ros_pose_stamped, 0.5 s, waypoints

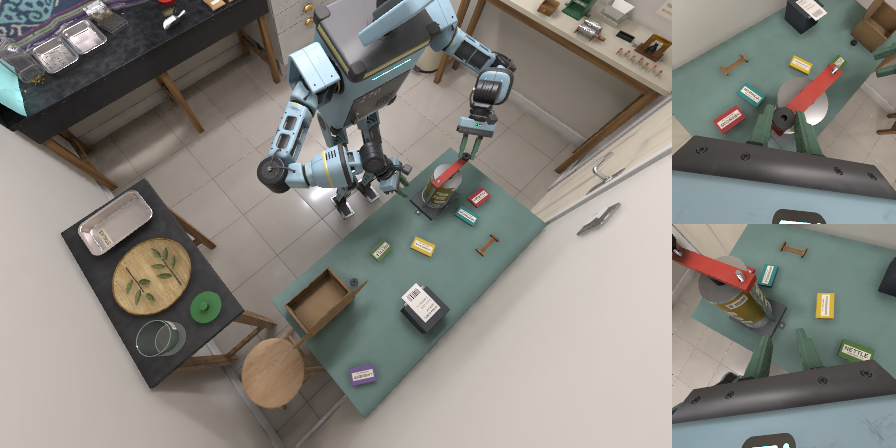R 469 -162 221, 45 46 -77, 71 -71 -1, 34. L 495 86 250, 47 -50 -73, -73 -68 0, 29. Base. Camera 760 -631 1168, -32 19 -93, 56 83 -2
right_pose: {position: {x: 0.4685, y: -0.1620, z: 0.2210}, orientation: {x: -0.869, y: -0.359, z: -0.313, w: 0.133}}
right_gripper: {position: 0.0338}
left_pose: {position: {x: 0.4951, y: 0.0861, z: 0.2503}, orientation: {x: 0.851, y: -0.373, z: 0.339, w: 0.147}}
left_gripper: {position: 0.0290}
base: {forward: 0.0000, left: 0.0000, turn_left: 0.000}

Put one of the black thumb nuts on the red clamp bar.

right_pose: {position: {x: 0.4684, y: -0.1620, z: 0.2210}, orientation: {x: -0.869, y: -0.359, z: -0.313, w: 0.133}}
left_pose: {position: {x: 0.4950, y: 0.0892, z: 0.2513}, orientation: {x: 0.853, y: -0.373, z: 0.334, w: 0.147}}
left_gripper: {position: 0.0000}
base: {forward: -0.0001, left: 0.0000, turn_left: 0.000}
